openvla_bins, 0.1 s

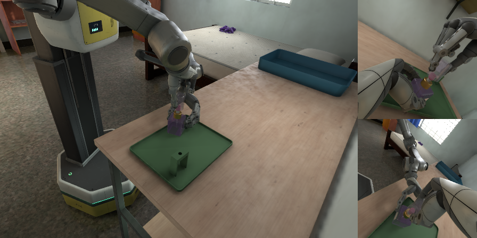R 0 -61 666, -8 80 60, 46 -50 73, 18, tips 14 25 134, 17 70 135, 7 49 67, -12 47 60. L 0 1 719, -45 77 -46, -89 -33 32, 47, tips 13 -17 134, 25 -80 135, 7 -79 135, -10 -78 131. Camera 478, 8 -80 -59

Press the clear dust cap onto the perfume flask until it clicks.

127 135 132 128 128 128 8 128 128 128 128 128 128 128 128 128 128 128 128 128 128 128 128 128 128 79 128 128 128 128 128 128 128 129 127 128 128 128
